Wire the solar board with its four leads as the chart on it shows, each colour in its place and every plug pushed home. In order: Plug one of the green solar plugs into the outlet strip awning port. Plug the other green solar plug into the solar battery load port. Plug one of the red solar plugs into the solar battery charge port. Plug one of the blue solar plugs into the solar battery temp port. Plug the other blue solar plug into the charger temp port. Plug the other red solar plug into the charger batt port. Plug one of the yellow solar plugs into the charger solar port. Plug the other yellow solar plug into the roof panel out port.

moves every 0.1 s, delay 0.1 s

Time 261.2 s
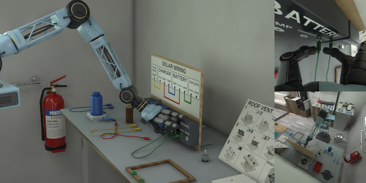C514 R538676741578561485534438429019t500477658i530626656m500520660r470625657e426534761

R490506494503490484500r500499500
R494505495502493489500r500499501
Rr500502498
R500500501501499499500t500501500
Rr500502498
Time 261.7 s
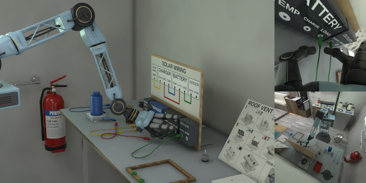C514 R535677741587549494532435431021t500476658i530625657m500521660r470623658e431537756

Rr500502498
hold
R499500500r500502498
Rt500504500m500496500
R501500500t500505500m500495500
Rm500495500
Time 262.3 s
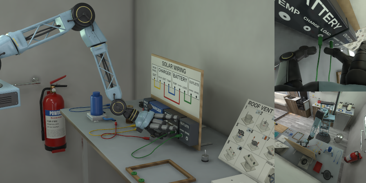C514 R535677740587549495532436430018t500478658i530625657m500519660r470622659e431537756

Rt500504500m500495500
Rt500503500m500495500
R500499500t500503500m500495500
R502499501t500504500m500495500
R504499502t500504500m500495500
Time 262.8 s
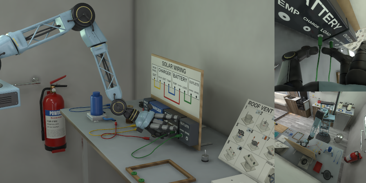C514 R536677740587549495532436430005t500484658i530625657m500512660r470622660e431537756

R505499502t500504500m500495500
R505499503t500500499m500499499
R507499504t500504497i500497502m500492495r500501499
R509499505t500509495i500494505m500485491r500497502
R510499505t500512494i500492507m500481489r500493505
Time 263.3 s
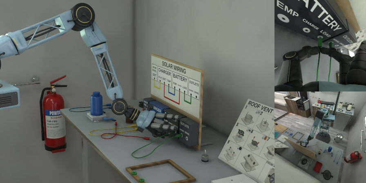C514 R537677741587549494532436430001t500485657i530623658m500510659r470621660e431537756

R511499505i500492506r500492506
R510499504t500511494i500492506r500495504
Ri500492506r500498501
Ri500492505
Ri500492505r500499500
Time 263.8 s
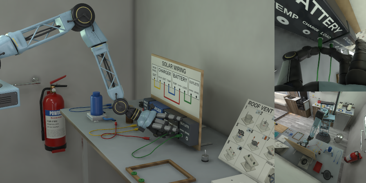C514 R538677741587549494532436430001t500486656i530612667m500510659r470609670e431537756

Ri500493505r500496502
R507499503t500509496i500499501m500484491r500498501
R504499502t500500499i500508494m500496496r500507495
R502499501t500492501i500514490m500508500r500515489
R501500500t500489502i500516488m500512501r500516489
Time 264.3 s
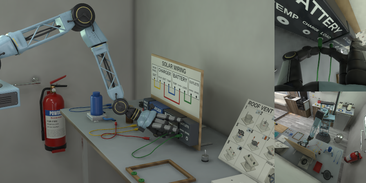C514 R538677742587549495532436430002t500485656i530606671m500510659r470610669e432537756

R500500500t500488502i500513490m500514502r500512490
Rt500490502m500509501
Rt500496500i500505496m500503500
Rt500500501i500505496r500505496
Rt500501500i500505496r500505496
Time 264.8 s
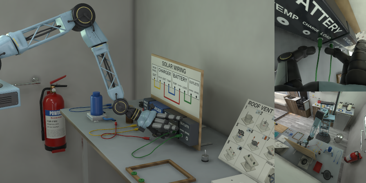C514 R538677742587549495532436430026t500474657i530619662m500523660r470620661e432537756

Ri500504496
Rt500501500r500503497
R496496502i500503497
R489489505i500503497
R479483507501501501500
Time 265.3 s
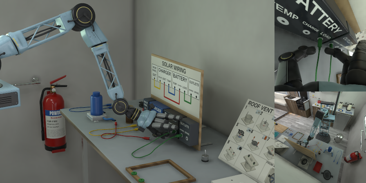C514 R537676742587549495532436430025t500475658i530621660m500523660r470624657e430535756

R469479508502504501500
R466481511505510502500i500503497
R468485515509517504500
R471490518512521506500
R473494519513523506500i500503497
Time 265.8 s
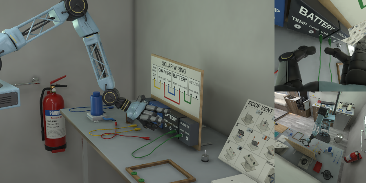C514 R522667747583554486522444420025t500475658i530620662m500523660r470625657e418522762

R474498519513523504500
R473502521514524503500i500503497e486491508
R471505521515525503500i500503497e495491498
R471509520516525502500i500503497e499495498
R472514519515524500500i500503497
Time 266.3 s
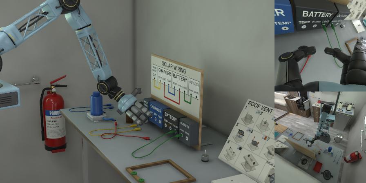C514 R507668756570565469488468406025t500475658i530617664m500523660r470625657e412517766

R479518516512520499500i500504496
R487523510508514500500
R496521504505508500500i500506495
R501516501
R502511499
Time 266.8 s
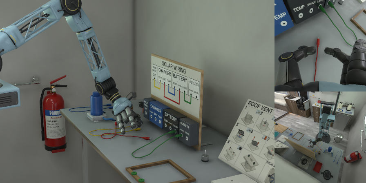C514 R499677762561569463463483409025t500475658i530616664m500523660r470625657e414524768

R502507499i500505496
R502504499i500505496
Ri500505496
Ri500505496
hold
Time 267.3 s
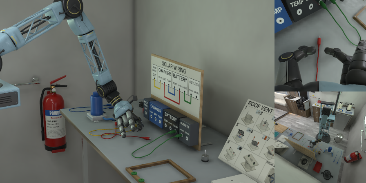C514 R500680762561570463463483409025t500475658i530622659m500523660r470625657e415525768

hold
R502502498i500502498
R506504496
R510508494
R513510493
R514511494
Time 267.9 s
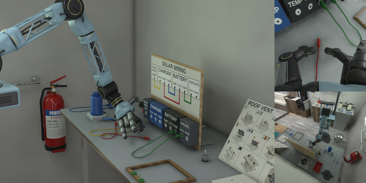C514 R503682760561570463463483409025t500475658i530623659m500523660r470625657e418529767

R512512494
R509512495
R507510496
R505507498
R503505499
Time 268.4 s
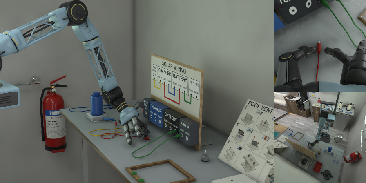C514 R508688757561570463463483409025t500475658i530623659m500523660r470625657e421534767

hold
R500501500
hold
hold
R500501500500501500500t500502501i500502498m500498500
Rt500504500m500495500
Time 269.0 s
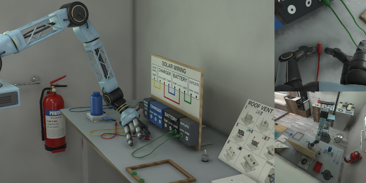C514 R509689757561570463463484409024t500476657i530623659m500523660r470625657e422535767

hold
Rt500504500m500495500
Rm500495500
Rt500503500m500495500
Rt500503500m500495500
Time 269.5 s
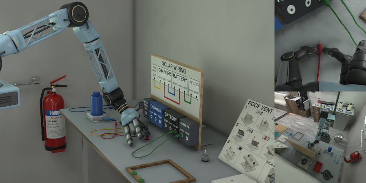C514 R509689757561570463462484409012t500481658i530622659m500515660r470625657e422535767

Rt500503500m500495500
Rt500504500m500495500
Rt500499500m500499500
Rt500502498i500501499m500494496r500496503
Rt500506496i500497503m500489493r500493506
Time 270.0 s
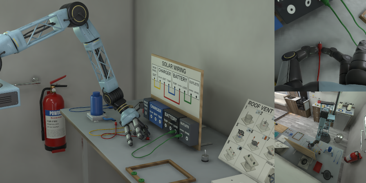C514 R509689757561570462462484409007t500482658i530622660m500512660r470624657e422535767

Ri500493506m500489493r500493506
Rt500504498i500491507m500493496r500492506
Rt500503498i500491507m500494496r500492506
Ri500493505r500492506
Rt500504498i500495504m500493496r500492505
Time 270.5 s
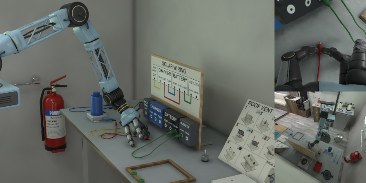C514 R509689757561570462462484409007t500482657i530611668m500512660r470615665e422535767

Rt500505497m500491495r500492505
Rt500506497m500490494r500492505
Rt500507496m500488493r500492505
Rt500508496m500487492r500492505
Rr500492505
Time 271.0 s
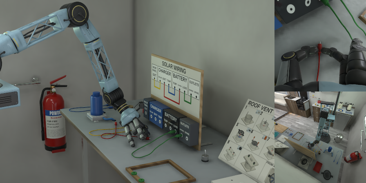C514 R509689757561570462462483409007t500482657i530606671m500512660r470612667e422535767

Rt500510495m500485492r500492505
Rr500492505
hold
hold
Ri500504498m500485491r500509494
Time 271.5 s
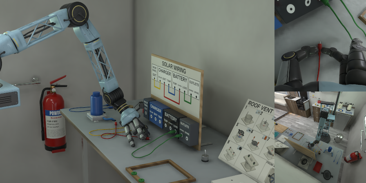C514 R509689757561570462462483409006t500483658i530606672m500512660r470611667e422535767

hold
Rr500508494
Ri500506496r500505496
Ri500507495
Ri500507495r500504496
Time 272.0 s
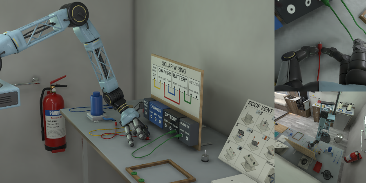C514 R509689757561570462462484409006t500483658i530614666m500512660r470622660e422535767

Rr500503497
hold
hold
R501490500500499500500
R502479499499497501500
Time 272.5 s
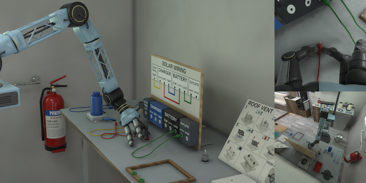C514 R509688757561570463463484409006t500483658i530617664m500512660r470621660e422534767

R505468497495492502500
R508467494491486503500
R512472492487480503500e489482499
R514480490484475503500
R514489490482473501500
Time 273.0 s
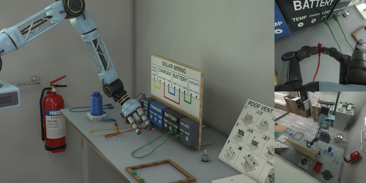C514 R514674755568567469490466406006t500483658i530617664m500512660r470621660e417523764

R515494489482473500500
R514498490483474498500
R513499491484476497500
R513501493488480496500
R513504496491485496500
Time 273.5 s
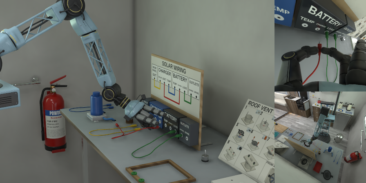C514 R521672750580557483527440424006t500483658i530617664m500512660r470621660e419526764

R512506499495490497500
R511506503498495498500
R508504503
R505504501
R503502500500500500500
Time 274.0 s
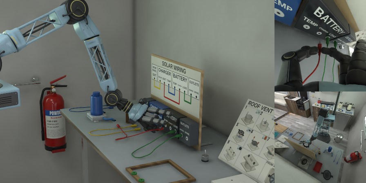C514 R526674751583554488532436430006t500483658i530617664m500512660r470621660e423530763

hold
hold
hold
R502500502
R504500503500501501500
R508500505499501502500
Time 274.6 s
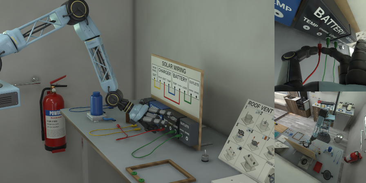C514 R527674752583555488532436430006t500483658i530617664m500512660r470621660e423531763

R510500506499501502500
R511500506
R509500505
R508500504
R507500503
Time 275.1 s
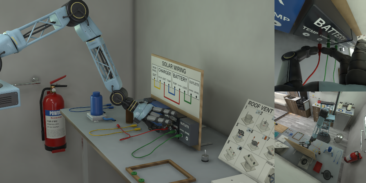C514 R532675754582556486532436430006t500483658i530617664m500512660r470621660e423533765

R506500503
R506500503
R506500503
R507499503
R506499503
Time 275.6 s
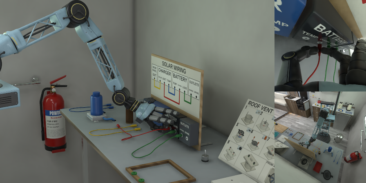C514 R535675755582556486532436430006t500483658i530617664m500512660r470621660e423534765

hold
hold
hold
hold
hold
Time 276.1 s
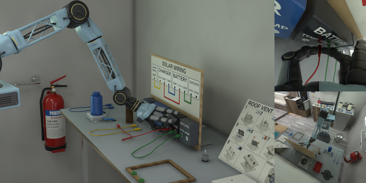C514 R535675756582556486532436430006t500483658i530617664m500512660r470621660e423534765

R501499500t500507496i500502498m500489494r500503498
R500499499t500502499i500501499m500496498r500501499
Rt500499500i500499500m500501500r500499500
Ri500501499r500499501
R498500499t500499500m500502500r500498502
R495501497500499499500t500498500m500502500r500497503
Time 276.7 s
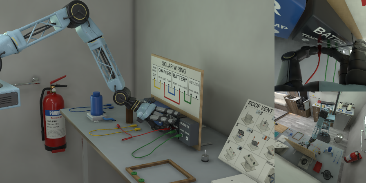C514 R535675756582556486532436430007t500482658i530613667m500512660r470622660e423534765

R491503493501498497500t500496500m500504500r500499500
R488505490502496495500t500493500i500507495m500508500r500502498
R489506490502495494500t500495500i500509493r500504496
R491506492503495495500t500497500i500509492r500505496
R495503496502496497500t500501500i500506494r500505496
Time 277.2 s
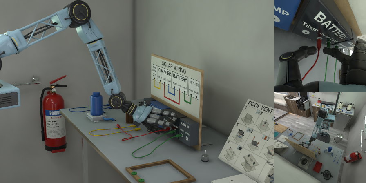C514 R531676752586551492532435431021t500476658i530619662m500520660r470618663e427535760

Rt500501500i500504496r500505496
Rr500504496
hold
Rt500502500i500501499m500498499
Rt500505500m500494500
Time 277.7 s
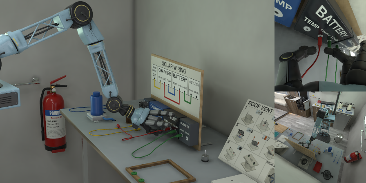C514 R530677752587549495533436431021t500477658i530624657m500521660r470621660e428535759

R501500500
Rt500504500m500495500
Rt500503500m500495500
R500500500t500503500m500495500
R501500501t500503500m500495500
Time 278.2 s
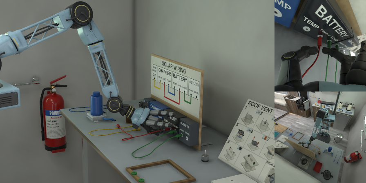C514 R530677752587549495533436431009t500482658i530624657m500514660r470620661e428535759

R503500501t500504500m500495500
R505499502t500504500m500495500
R505499502t500505500m500495500
R507499503t500502499i500499501m500495498
R509499504t500507496i500496504m500488493r500501499
